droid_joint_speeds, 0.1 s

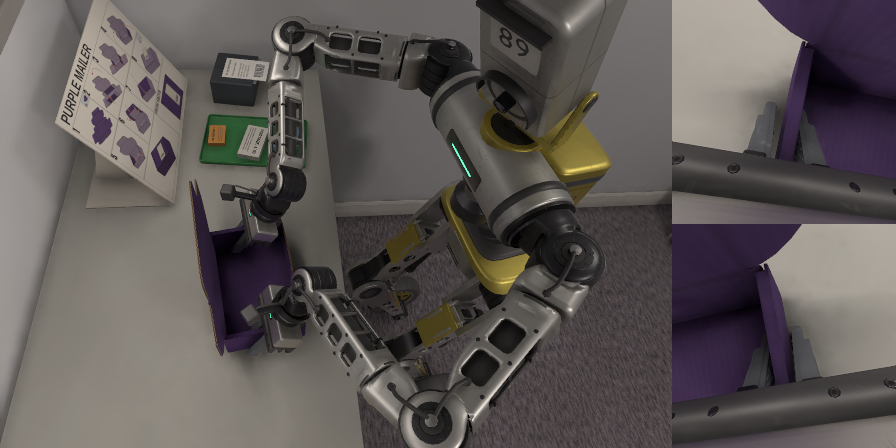R joints 88 31 -113 107 47 -66 93, 494 -108 20, 53 -1 -85, -2 -100 0, 17. L joints 77 34 -100 107 41 -75 82, 500 120 21, 55 7 -83, -1 -100 -9, 18. Torso joints 367. Base. Camera 495 419 892, -21 -50 -84, -96 27 8

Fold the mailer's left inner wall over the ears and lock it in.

[0.00, 0.00, 0.00, 0.00, 0.00, 0.00, 0.00, 0.84, 0.00, 0.00, 0.00, 0.00, 0.00, 0.00, 0.00, 0.84, 0.000, 0.000, 0.000, 0.00]
